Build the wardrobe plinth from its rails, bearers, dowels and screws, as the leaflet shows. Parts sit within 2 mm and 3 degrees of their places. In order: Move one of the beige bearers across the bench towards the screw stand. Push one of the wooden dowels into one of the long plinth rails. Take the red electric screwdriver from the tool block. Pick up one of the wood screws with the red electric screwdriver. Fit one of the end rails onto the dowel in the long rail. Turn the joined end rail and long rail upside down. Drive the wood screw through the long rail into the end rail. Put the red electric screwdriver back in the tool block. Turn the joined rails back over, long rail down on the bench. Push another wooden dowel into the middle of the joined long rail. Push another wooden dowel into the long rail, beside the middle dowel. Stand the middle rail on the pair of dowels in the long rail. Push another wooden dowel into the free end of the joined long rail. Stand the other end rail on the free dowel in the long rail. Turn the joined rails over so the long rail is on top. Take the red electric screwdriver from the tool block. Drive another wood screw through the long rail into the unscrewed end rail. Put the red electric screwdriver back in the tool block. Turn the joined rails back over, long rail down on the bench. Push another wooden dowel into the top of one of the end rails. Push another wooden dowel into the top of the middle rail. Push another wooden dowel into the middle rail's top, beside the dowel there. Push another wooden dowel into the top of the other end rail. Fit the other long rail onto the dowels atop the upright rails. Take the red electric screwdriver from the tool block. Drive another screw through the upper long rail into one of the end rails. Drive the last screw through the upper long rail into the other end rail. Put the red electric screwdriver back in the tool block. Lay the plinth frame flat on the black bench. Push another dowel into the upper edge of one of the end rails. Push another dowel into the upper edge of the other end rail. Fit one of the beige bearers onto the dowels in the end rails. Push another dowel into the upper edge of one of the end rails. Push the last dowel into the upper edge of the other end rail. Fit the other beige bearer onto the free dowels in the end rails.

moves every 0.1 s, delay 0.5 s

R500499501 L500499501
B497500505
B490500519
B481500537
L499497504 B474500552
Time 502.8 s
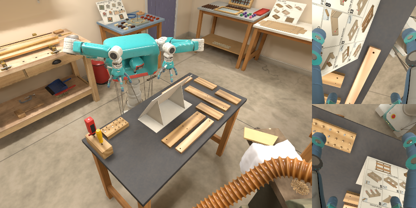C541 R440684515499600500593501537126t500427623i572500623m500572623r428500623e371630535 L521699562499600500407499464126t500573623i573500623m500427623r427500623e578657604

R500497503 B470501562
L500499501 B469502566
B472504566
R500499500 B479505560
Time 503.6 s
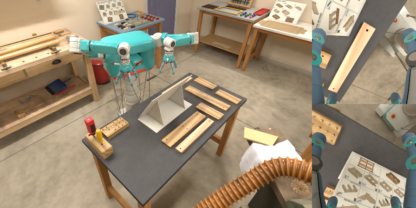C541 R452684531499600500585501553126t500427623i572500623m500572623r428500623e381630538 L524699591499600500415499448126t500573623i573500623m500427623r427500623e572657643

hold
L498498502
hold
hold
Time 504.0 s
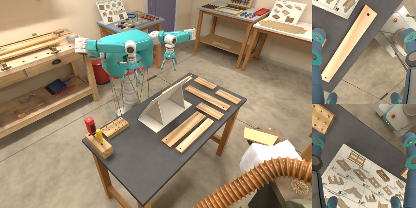C541 R460684533499600500580501560126t500427623i572500623m500572623r428500623e388630535 L527700600499600500419499441126t500573623i573500623m500427623r427500623e570657656

hold
hold
L505507504500504500500t500492500i491500500m500509500r509500500 B500500500
L512517508500510500500t500488500i488500500m500512500r512500500
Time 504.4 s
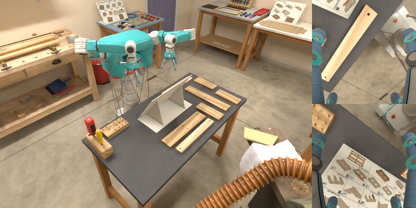C541 R459684534499600500580501560126t500427623i572500623m500572623r428500623e388630535 L526699600499600500419499441126t500573623i573500623m500427623r427500623e570657656

L519528511500515500500t500489500i489500500m500511500r511500500
L522535515500518499500t500492499i490500499m500510499r511500499
L525539517500521499500t500494500i496500500m500504500r504500500
L528542517500522500500t500495500i496500500m500504500r504500500
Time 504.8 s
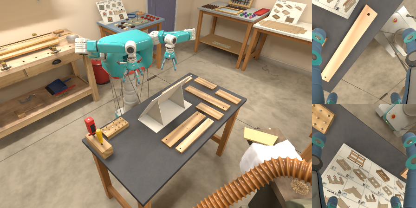C541 R459684533499600500580500560126t500427623i572500623m500572623r428500623e388630535 L527701600499600500418499443126t500570623i570500624m500430624r430500624e571658656

L527541516500521500500t500498501i494500501m500506501r506500501
L523536515500520500500t500489501i473500498m500527498r527500498
L518527512500516500500t500499500i498500500m500502500r502500500
L513519509500511499500t500498500i498500500m500502500r502500500
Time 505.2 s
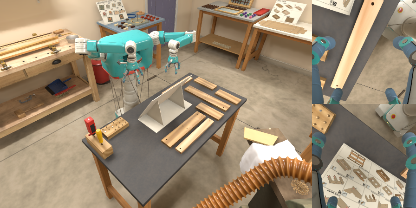C541 R460684534499600500580500560126t500427623i572500623m500572623r428500623e388630535 L535713605500600500407500462102t500558623i557500623m500443623r443500623e574664663

L507509505t500503499i511500500m500489500r489500500
hold
L499499500500500500500
hold
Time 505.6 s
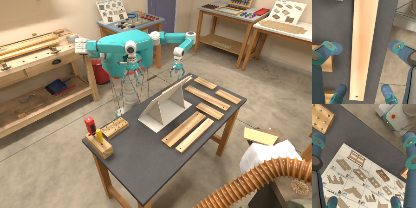C541 R460684534499600500580501560126t500427623i572500623m500572623r428500623e388630535 L546730611499600500400499492079t500550624i543500623m500457623r458500623e577673675

L500500501
L500510501
L500523501
L499534501e500516499
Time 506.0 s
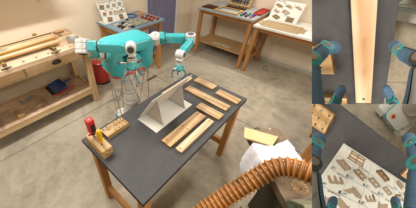C541 R460684534499600500580501560126t500427623i572500623m500572623r428500623e388630535 L548734613500600500400500499091t500553623i552500623m500448624r449500623e577675679

L499539501499501500500e499517498
L500535501
L500527501
L499514501
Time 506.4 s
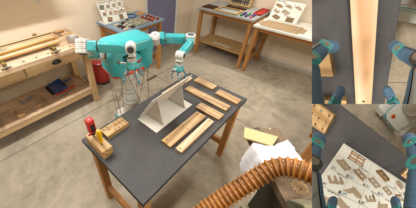C541 R460684534499600500580501560126t500427623i572500623m500572623r428500623e388630535 L549739613500600500400500499092t500553623i552500623m500448623r448500623e577678678

hold
hold
L500498500
Lt500494500i496500500m500504500r504500500
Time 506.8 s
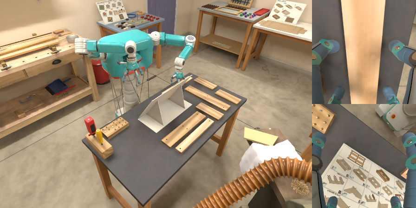C541 R460684534499600500580501560126t500427623i572500623m500572623r428500623e388630535 L549753613500600500400500500092t500553623i552500623m500448623r448500623e577683678

L500499500t500493500
Li496500500m500504500r504500500
L499500501t500498500i495500500m500505500r505500500
Lr505500500
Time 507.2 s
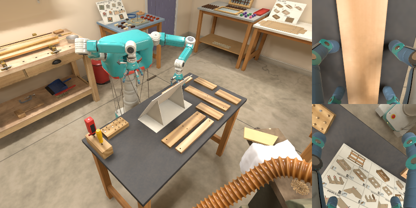C541 R460684534499600500580501560126t500427623i572500623m500572623r428500623e388630535 L549756613500600499400500500092t500553623i552500623m500448623r448500623e577685678

L499500500t500499500i495500500m500505500r505500500
L500500500t500496500i495500500m500505500r505500500
L500500501t500495500i495500500m500505500r505500500
L500500501t500495500i501500500m500500499r501500500
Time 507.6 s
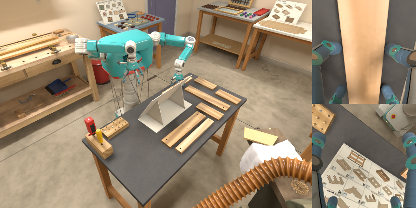C541 R460684534499600500580501560126t500427623i572500623m500572623r428500623e388630535 L549756613500600499400500500081t500546623i548500623m500452623r452500623e576685678

L499500501t500499500i499500500m500501500
Lt500486497i477500495m500523495r522500495
L500500501t500471491i457500483m500543484r542500483
Lt500462483i447500470m500552470r551500470
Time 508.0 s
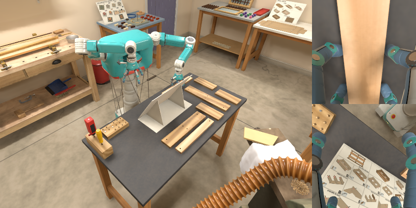C541 R460684534499600500580501560126t500427623i572500623m500572623r428500623e388630535 L549756613500600499400500500073t500543623i544500623m500456623r457500623e576686678

Li449500471m500551471
Lr549500471
L500497500m500550472
L499485501
L497471501500499500500
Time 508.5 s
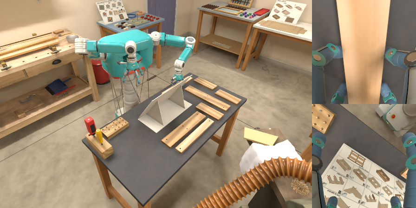C541 R460684534499600500580501560126t500427623i572500623m500572623r428500623e388630535 L549757613500600499400500500066t500539623i540500623m500460623r461500623e576686678

L485465501500490500500
L471464501500480500500
L460470501500472500500
L455476501500469500500
L453480502500468500500
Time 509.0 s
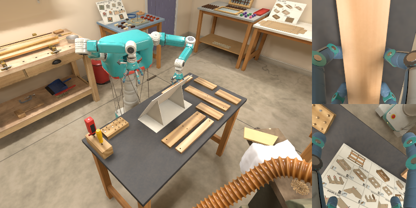C541 R460684534499600500580501560126t500427623i572500623m500572623r428500623e388630535 L549753613500600499400500500066t500539622i540500623m500460623r461500623e577685678

L456482502499470500500
L465485501499475500500e494497473
L475489501500482500500
L487493501500490500500
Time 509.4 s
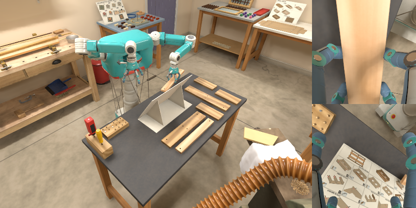C541 R460684534499600500580501560126t500427623i572500623m500572623r428500623e388630535 L533739614500600500407500463066t500539622i540500623m500460623r461500623e576680671

hold
L499498501
hold
hold
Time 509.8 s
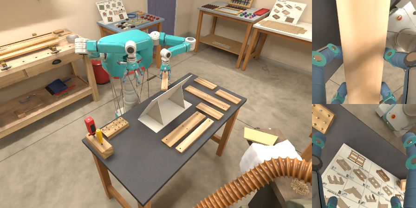C541 R460684534499600500580501560126t500427623i572500623m500572623r428500623e388630535 L519734614500600500425500433066t500539622i540500623m500460623r461500623e574680662

R499494501e500500498 L500494500e500499501
R499487501e500497496 L500486501e499496501
R499480501e500491496 L499479501e498490501
R499475501e500487497 L499474501e498485501
R500473501e501486498 L500473500e498483501
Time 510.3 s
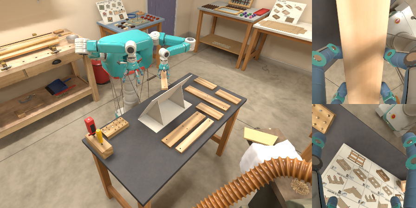C541 R460684534499600500580501560126t500427623i572500623m500572623r428500623e388630535 L517733615500600500429500429066t500539622i540500623m500460623r461500623e573680659

R499477501e501486498 L499477501e499484501
R499480501e500486498 L499479501i450499472r549499472e499485501
R499480501e500485498 L500479500i450499472r549499472e499485501
R500479501e501485498 L500478500i450499472r549499472e499484501
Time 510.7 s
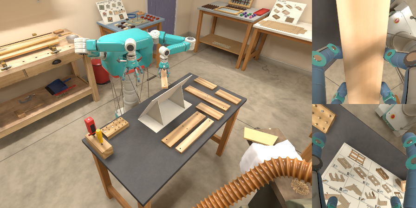C541 R459679534499600500580501560126t500427623i572500623m500572623r428500623e388628534 L517728615500600500429500430066t500539622i540500623m500460623r461500623e573677659

R500479501e501485498 L499478501i450499472r549499472e499483501
R499479501e501485498 L499478501i450499472r549499472e499483501
R499480501e501486497 L499479501i450499472r549499472e499485501
R500484501e501488496 L500483501i450499472r549499472e498487501
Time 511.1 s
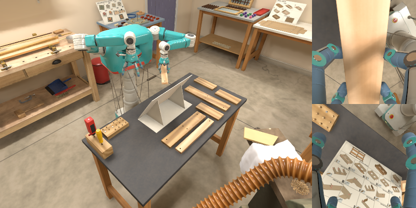C541 R459669534499600500580501560126t500427623i572500623m500572623r428500623e388622533 L517718615500600500429500430066t500539622i540500623m500460623r461500623e572670659

R500491501e501496496 L500491501i450498472r549498472e499494501
Li450498472r549498472
Li450498472r549498472
Li450498472r549498472
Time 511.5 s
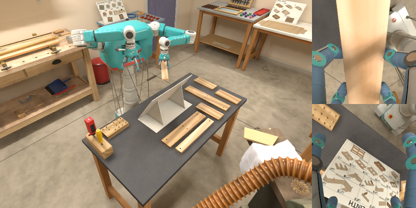C541 R459660534499600500580501560126t500427623i572500623m500572623r428500623e388615532 L517709615500600500429500430066t500539622i540500623m500460623r461500623e572663660

Li450498472r549498472
Li450498472r549498472
Li450498472r549498472 B500500496
Li450498472r549498472 B499500488
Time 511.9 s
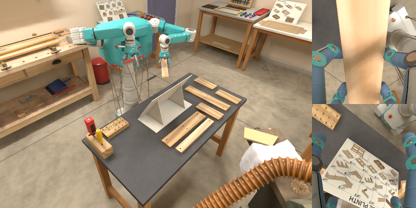C541 R460657533499600500580501560126t500427623i572500623m500572623r428500623e389613531 L517706615500600500429500430066t500539622i540500623m500460623r461500623e571660660

Li450498472m501550472r549498472 B499500476
R497498502 L498497501i450498472m501550472r549498472 B498499465
Li450498472m501550472r549498472 B498498455
L499498500i450498472m501550472r549498472 B498497445
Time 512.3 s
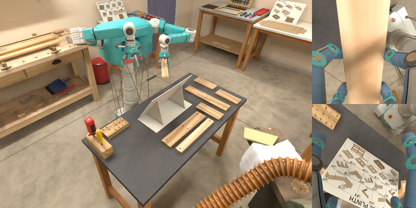C541 R460656534499600500580501560126t500427623i572500623m500572623r428500623e389613531 L517705615500600500429500430066t500539622i540500623m500460623r461500623e571660660

Li450498472m501550472r549498472 B497495438
R499499500 L499498500i450498472m501550472r549498472 B496494431
Li450498472m501550472r549498472 B497491426
L499498500i450498472m501550472r549498472 B497489421
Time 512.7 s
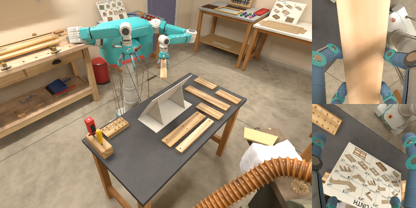C541 R451656533499600500585501553126t500427623i572500623m500572623r428500623e378613537 L514705610500600500424500435066t500539622i540500623m500460623r461500623e572660648

R499499499 Li450498471m501550472r549498471 B497487419
Li450498471m501550472r549498471 B497484418
Li450498472m501550472r549498472 B499482418
Li450498472m501550472r549498472 B499479422
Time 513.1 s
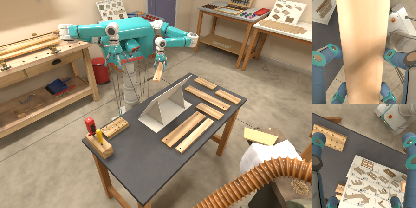C541 R430656535499600500593501537126t500427623i572500623m500572623r428500623e358613553 L506705598500600499413500450065t500539622i540500623m500460623r461500623e570660624

Li450498472m501550472r549498472 B499477429
Li450498471m501550472r549498471 B500475438
Li450497471m501550472r549497471 B500472448
Li450497471m501550472r549497471 B500470463
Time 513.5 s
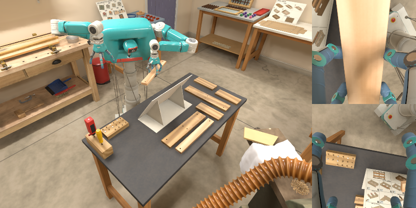C541 R408656540499600500598501518126t500427623i572500623m500572623r428500623e344613569 L495705587500600499405500468065t500539622i540500623m500460623r461500623e565660604

Li450497472m501550472r549497472 B499468470
R501498501 Li450497472m501550472r549497472 B499467479
L501498502i450497471m501550472r549497471 B499466485
Li450497471m501550472r549497471 B504465491
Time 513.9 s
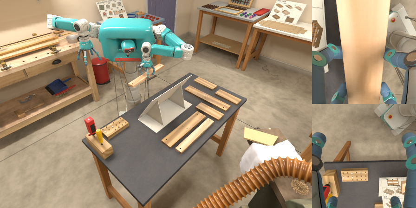C541 R386656550499600500600501496126t500427623i572500623m500572623r428500623e329613593 L481705576500600499400500490065t500539622i540500623m500460623r461500623e552660577

Li450497471m501550472r549497471 B513465487
Li450497471m501550472r549497471 B526464489
Li450497471m501550472r549497471 B538465482
L500499498501500500500i450497471m501550472r549497471 B549465473
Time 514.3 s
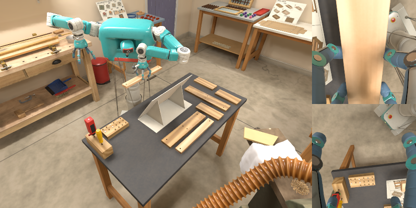C541 R377657554499600500599501487126t500427623i572500623m500572623r428500623e325613602 L475705572500600500400500499065t500539622i540500623m500460623r461500623e546660567

Li450497471m501550472r549497471 B556465466
Lt500465484i450497471m501550472r549497471 B560464462
Li450497471m501550472r549497471 B562463461
L499498500i450497471m501550472r549497471 B560462464
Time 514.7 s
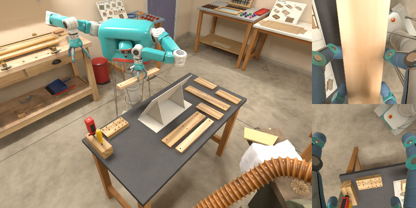C541 R366656553499600500597501477126t500427623i572500623m500572623r428500623e317613604 L465705561500600499400500509065t500539622i540500623m500460623r461500623e533660544

Li450497471m501550472r549497472 B554461470
Li450497471m501550472r549497472 B545460481
Li450497471m501550472r549497472 B533459493
Li450497471m501550472r549497472 B520458504
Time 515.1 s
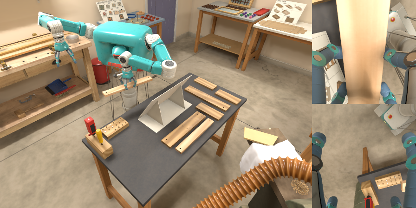C541 R345656541499600500592501462126t500427623i572500623m500572623r428500623e305613600 L444705533500600500403500525066t500539622i540500623m500460623r461500623e508660504

R503497504 L503497504i450497471m501550472r549497472
Li450497471m501550472r549497472
Li450497471m501550472r549497472
Li450497471m501550472r549497472
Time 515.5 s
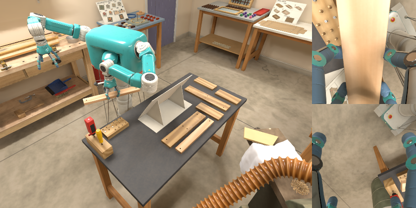C541 R325657532500600501586501449126t500427623i572500623m500572623r428500623e296613597 L422706510500600500408500539066t500539622i540500623m500460623r461500623e483660475

Li450497471m501550472r549497472
Li450497471m501550472r549497472
Li450497471m501550472r549497472
Li450497471m501550472r549497472
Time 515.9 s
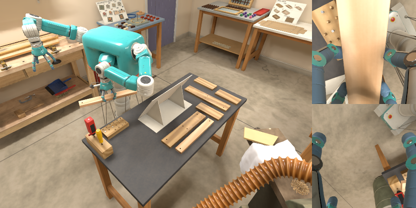C541 R325656527499600500587501451126t500427623i572500623m500572623r428500623e294613591 L422705508500600500407500537066t500539622i540500623m500460623r461500623e485660475

Li450497471m501550472r549497472
Li450497471m501550472r549497472
L502494499500498500500i450497471m501550472r549497472 B500500500
L505484495502493500500i450497471m501550472r549497472
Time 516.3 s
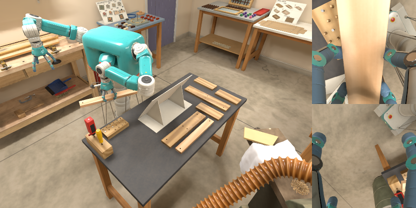C541 R325657527499600500587501450126t500427623i572500623m500572623r428500623e294613591 L422705507500600500407500537066t500539622i540500623m500460623r461500623e485660475

L509472488503487501500i450497471m501550472r549497472
R499498504 L512460483504480501500i450497471m501550472r549497472
R501497507 L516456479505474501500i450497471m501550472r549497472
R501498502 L519467472506471501500i450497471m501550472r549497472
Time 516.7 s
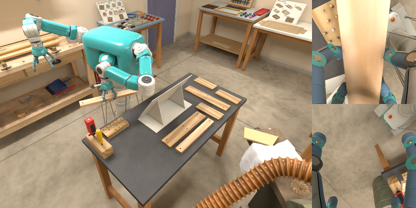C541 R325657527500600500587501450126t500427623i572500623m500572623r428500623e294613591 L422705507500600500407500537066t500539622i540500623m500460623r461500623e485660475

R501500497 L520483466506469501500i450497471m501550472r549497472
L523497464505468500500i450497471m501550472r549497472
L527507465503469499500i450497471m501550472r549497472
L533516466502469498500t500465485i450497471m501550472r549497472
